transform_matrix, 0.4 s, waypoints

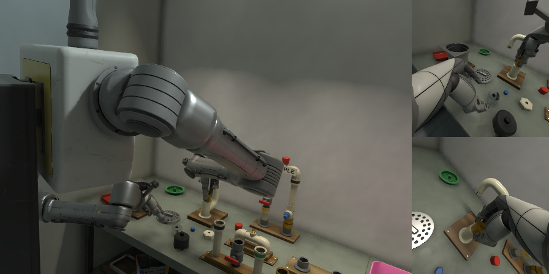R 611 155 109, 0 -2 -100, 82 57 -1, 23, tips 15 30 134, 26 69 135, 7 70 135, -11 43 68. L 387 137 90, 63 -23 -74, -34 -94 0, 33, tips 13 -17 134, 16 -84 135, 6 -47 80, -11 -44 71. Base. Camera -203 -706 633, 65 72 -23, 75 -65 9
right matrix: -0.570 0.822 -0.001 0.611 0.821 0.570 -0.017 0.155 -0.013 -0.010 -1.000 0.109; gripper: 0.023; thumb: 0.015 0.030 0.134; index: 0.026 0.069 0.135; middle: 0.007 0.070 0.135; ring: -0.011 0.043 0.068
left matrix: 0.696 -0.339 0.633 0.387 -0.248 -0.941 -0.230 0.137 0.674 0.003 -0.739 0.090; gripper: 0.033; thumb: 0.013 -0.017 0.134; index: 0.016 -0.084 0.135; middle: 0.006 -0.047 0.080; ring: -0.011 -0.044 0.071
base: 0.000 0.000 0.000

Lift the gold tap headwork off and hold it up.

right matrix: -0.968 0.253 -0.006 0.611 0.253 0.967 -0.010 0.154 0.003 -0.011 -1.000 0.109; gripper: 0.008; thumb: 0.016 0.049 0.128; index: 0.025 0.059 0.132; middle: 0.007 0.060 0.131; ring: -0.011 0.045 0.063
left matrix: 0.696 -0.338 0.633 0.388 -0.248 -0.941 -0.230 0.138 0.674 0.003 -0.739 0.089; thumb: 0.013 -0.016 0.134; middle: 0.006 -0.048 0.079; ring: -0.011 -0.043 0.070
base: 0.000 0.001 0.000
